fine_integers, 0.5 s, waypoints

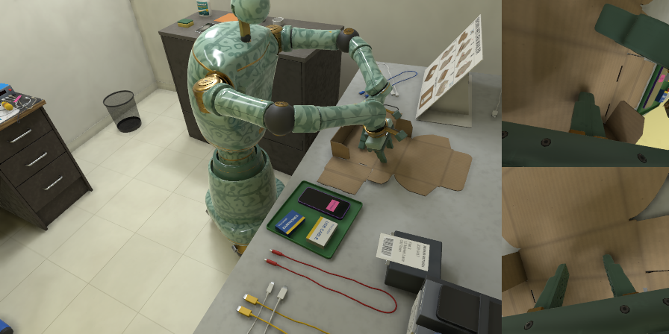R 684 -67 28, 28 30 -91, -9 -94 -34, 50. L 596 -44 16, -3 -63 -78, -9 -77 63, 0. Base. Camera 783 -1042 814, -42 62 -66, 87 48 -11
68393,-6690,2778,-27770,1995,-3775,5025,59611,-4421,1603,24599,-1186,62,0,0,0,0

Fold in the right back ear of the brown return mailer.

68242,-11793,4074,-28346,4592,-2932,10054,59605,-4424,569,24759,-1204,-5,0,0,9,3
